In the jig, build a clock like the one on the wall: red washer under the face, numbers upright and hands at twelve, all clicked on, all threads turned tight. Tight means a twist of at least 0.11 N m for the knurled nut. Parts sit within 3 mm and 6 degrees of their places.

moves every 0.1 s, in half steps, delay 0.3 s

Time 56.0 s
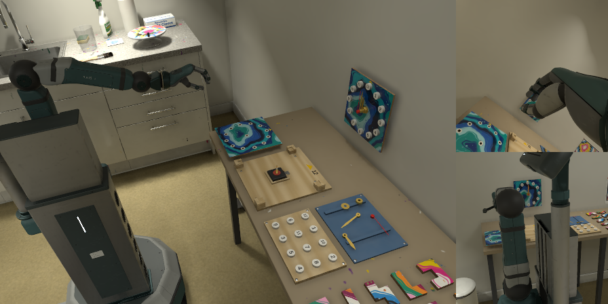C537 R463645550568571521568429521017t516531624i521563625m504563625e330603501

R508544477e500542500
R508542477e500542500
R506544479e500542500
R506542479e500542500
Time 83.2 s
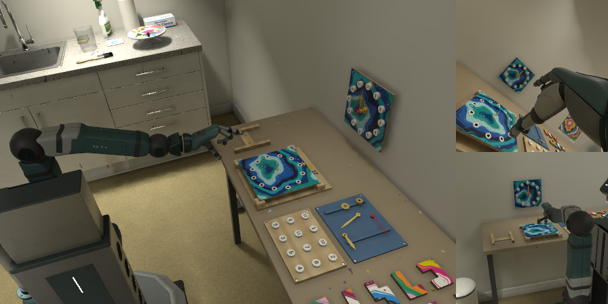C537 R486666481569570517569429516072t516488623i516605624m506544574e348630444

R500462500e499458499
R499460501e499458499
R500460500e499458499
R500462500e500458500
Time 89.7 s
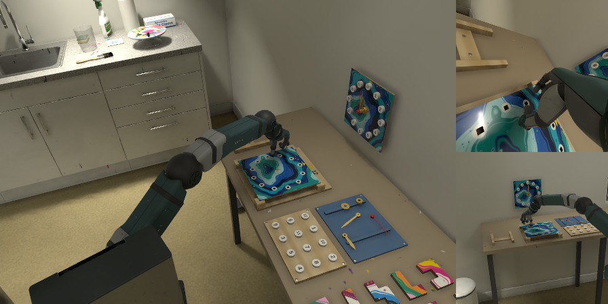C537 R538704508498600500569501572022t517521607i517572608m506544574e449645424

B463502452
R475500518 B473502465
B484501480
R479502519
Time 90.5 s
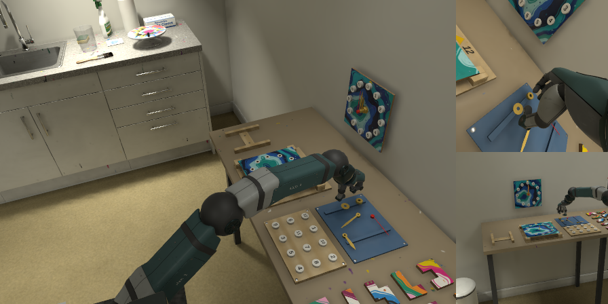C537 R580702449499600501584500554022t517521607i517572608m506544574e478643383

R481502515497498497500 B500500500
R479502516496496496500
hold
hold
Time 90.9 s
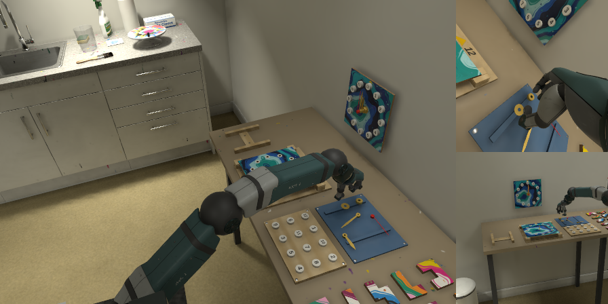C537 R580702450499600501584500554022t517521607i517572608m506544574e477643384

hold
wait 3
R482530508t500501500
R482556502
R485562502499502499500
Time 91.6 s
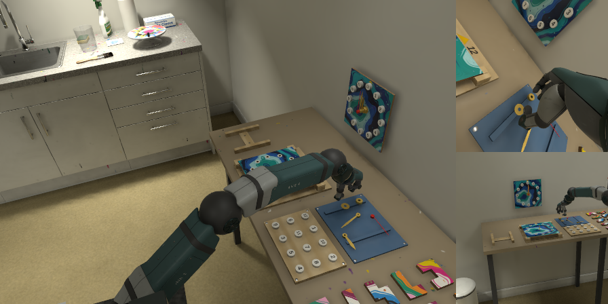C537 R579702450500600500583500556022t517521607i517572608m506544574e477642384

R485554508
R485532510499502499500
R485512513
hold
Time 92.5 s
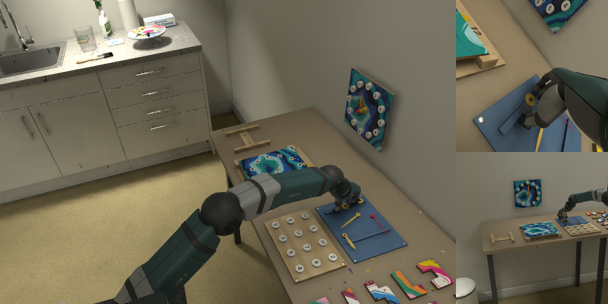C537 R579715447500600500583500555021t517522606i517572607m506544574e478643383

hold
Rt500502500i500495500
Rt501502500i501495500
Rt501503500
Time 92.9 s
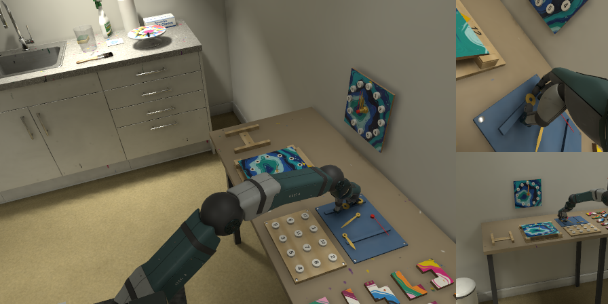C537 R579715447500600500583500555013t517526606i517566607m506544574e478643383

Rt500500499i500499500
Rt500502498i500498498m500500497
Ri500497498
Rt500504499i501496499m500500497
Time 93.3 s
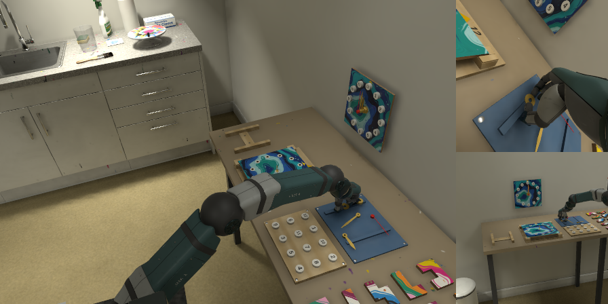C537 R579715447501600500583500555011t517527607i518563608m506544574e478643383

Rm500500497
R486502515t500503499m500500497
Rm500500497
R486500515
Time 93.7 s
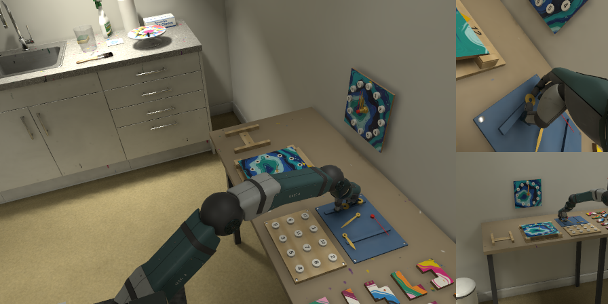C537 R579715447500600500583500555011t518528606i518564608m506544571e478643383

R485488516t499502499m500500497
R485470516t499501499i500496499
R485446516i500497498m500500499
R481432520m500500501
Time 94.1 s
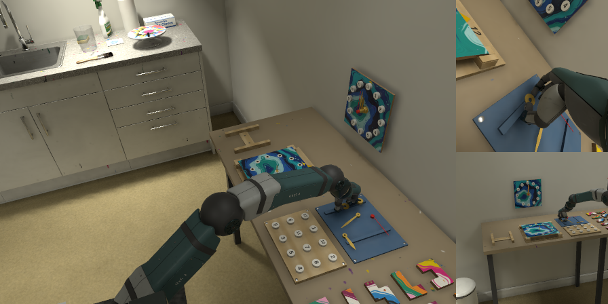C537 R579715447500600499583500555010t518528607i518564608m506544568e478643383

R460442534497496500500m500500502
R440460553497492500500
R422482569499490499500m500500502
R411498578499488499500t500500499
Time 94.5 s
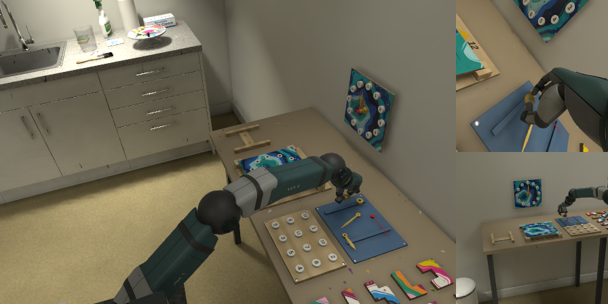C537 R578703448500600500583500556011t517528607i518564608m506544567e476640383

R404502583497486497500
R401502585497484497500
R401504585499486499500i500498499
R400504587499486499500
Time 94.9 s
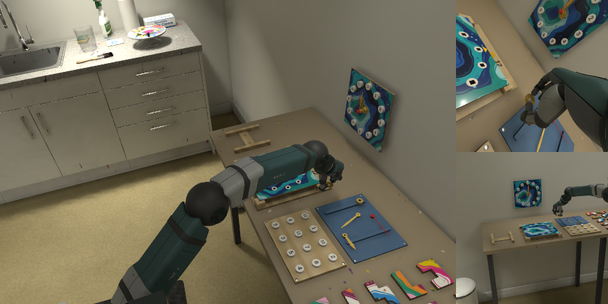C537 R565699460500600499577500563011t517528607i518564608m506544569e470636385

R398504586499486499500
R398502586499486499500
R400502584499486499500
R402504581499486499500
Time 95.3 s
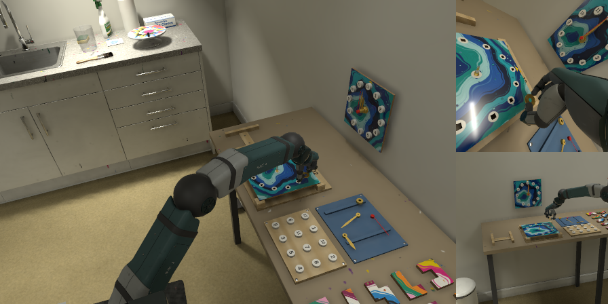C537 R548700474500600499569500573011t517527606i518563607m506544569e463633389

R416504567499490499500
R432504552499494499500
R453502536
R467502524
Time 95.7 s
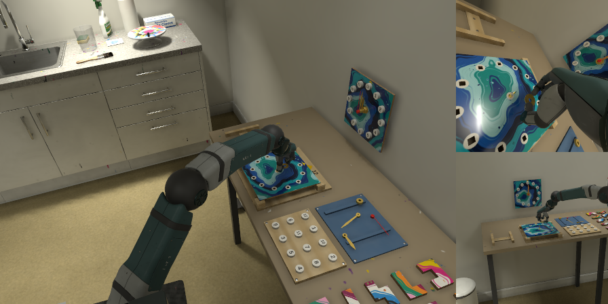C537 R532700487500600499560500580011t517527606i518563607m506544569e458633394

hold
hold
hold
hold
hold
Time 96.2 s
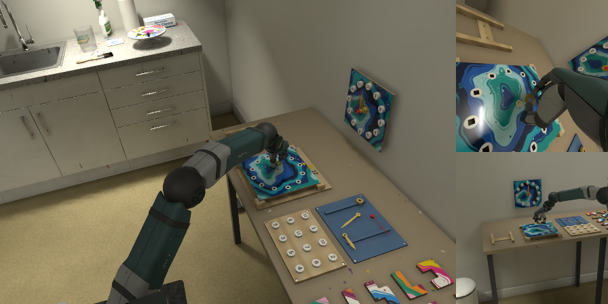C537 R528700491500600500558500581011t517527606i518563607m506544569e456633396

Rm500500501
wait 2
R471510517498500496500
R467520518
R469528518
R474530516
R477530516
R475530515
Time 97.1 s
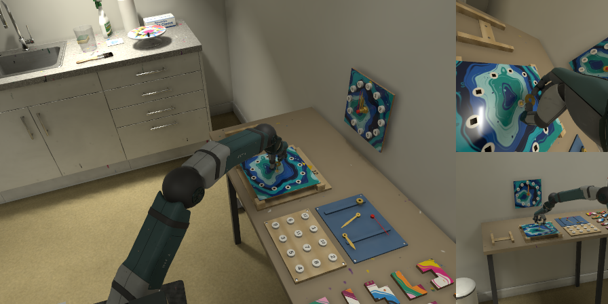C537 R527702491501600500557500582011t517527606i518563607m506544570e456633396

R475524515
R475518515
Ri500498500
hold
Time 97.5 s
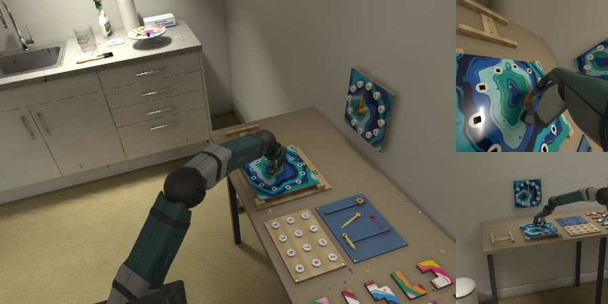C537 R527708491500600500557500582011t517527606i518563607m506544570e456634397

hold
Ri500499500
Ri500500499
Rt500498500i500502499
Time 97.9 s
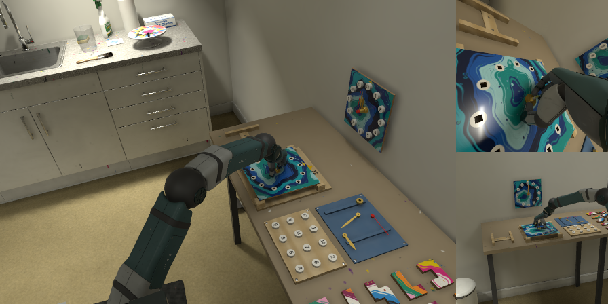C537 R527710491500600500557500582011t517528606i518563608m506544570e457635397

Rt500495501i500505499
Rt499492501i499510500m500500501
Rt499495500i499508500m500500503
hold
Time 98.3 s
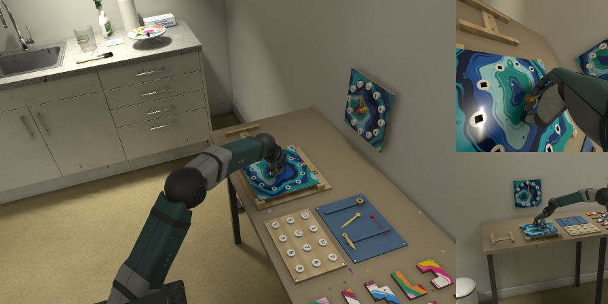C537 R527710491500600500557500582011t517527606i518564607m506544570e457635397

Rm500500503
hold
hold
R477494516i500500501
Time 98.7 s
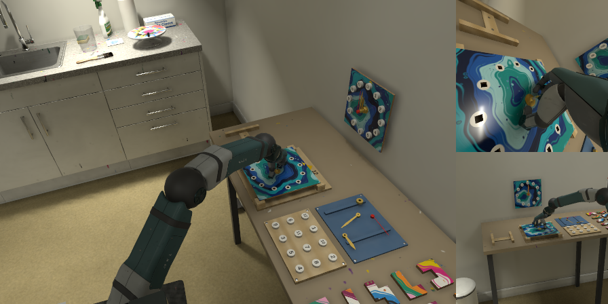C537 R527710491500600500557500582022t517521606i517573607m506544573e457635397

R477480516
R475464515
R475450515
R482456511497504497500
R494474500497506497500
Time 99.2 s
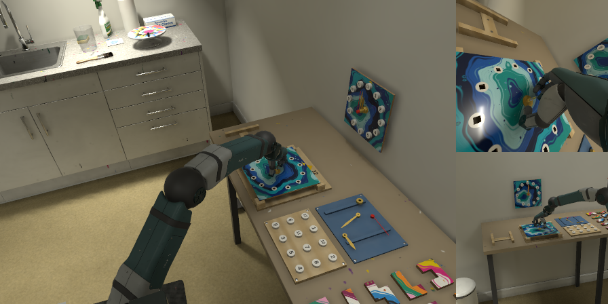C537 R527707491500600500557500582022t516521606i517573608m506544574e456634397

R512492487497510497500
R532502472497514497500
R547508459497518497500
R556510451497518497500
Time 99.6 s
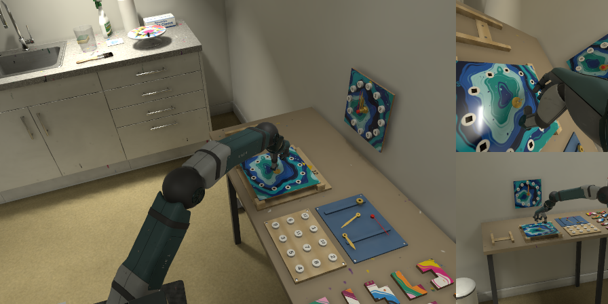C537 R530699489500600500559500581022t516521606i517573608m506544574e456633395

R563508447498518496500
R565508445498520496500
R566508447499520499500
R566508447497518497500
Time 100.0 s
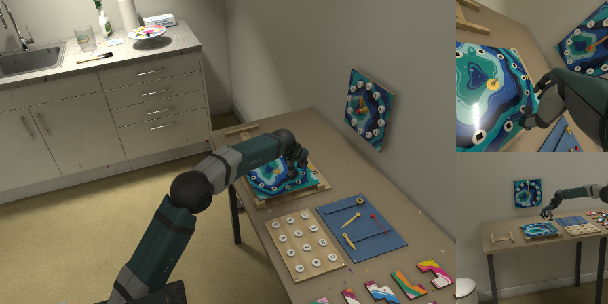C537 R545700477500600499567500574022t516521606i517573608m506544574e461633392

R566508447497518497500
R565508448499518499500
R557508457499516499500
R540508469497512497500
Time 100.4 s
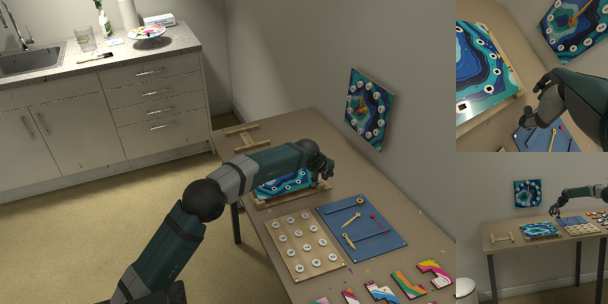C537 R563701462500600499576500565022t516521606i517573608m506544574e468635387

R518504487
R499502501497504497500
hold
hold
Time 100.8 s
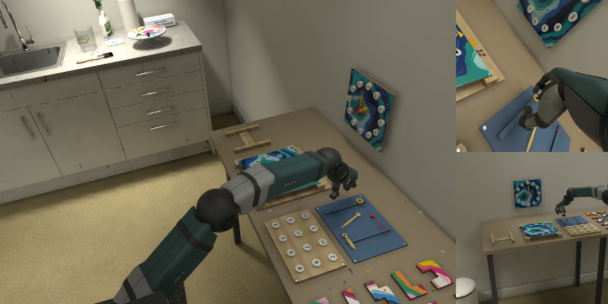C537 R577702451500600499582500557022t516521606i517573608m506544574e475640384

hold
B504500497
B516500488
B531499474
R484502518 B545498461
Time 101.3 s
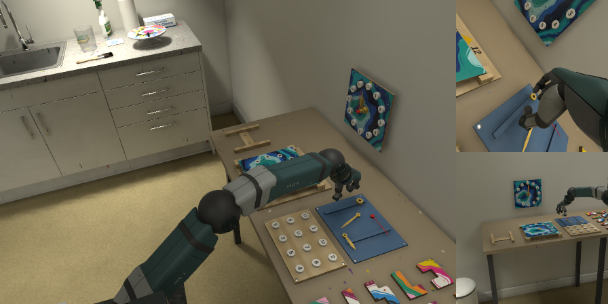C537 R578703450500600499582501557022t516521606i517573608m506544574e476641384

R488500510499502499500 B553498456
B555498457
B549498458
B538498465
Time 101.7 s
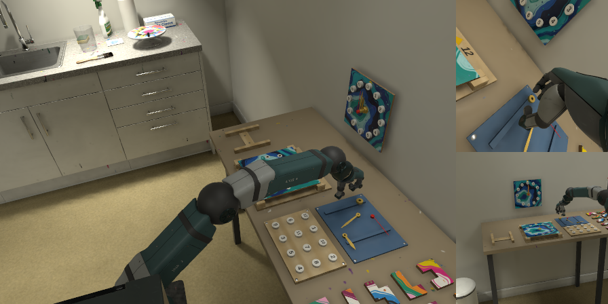C537 R581703452500600498586501551022t516521606i517573608m506544574e476641391

B523499480
R495496482
R494498486
R497500486
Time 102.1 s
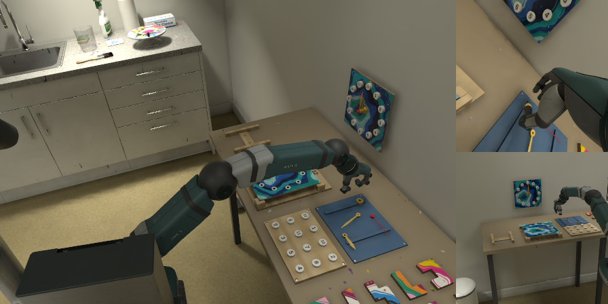C537 R588703456500600497592501540022t516521606i517573608m506544574e476640404

hold
hold
hold
R501502482503502500500
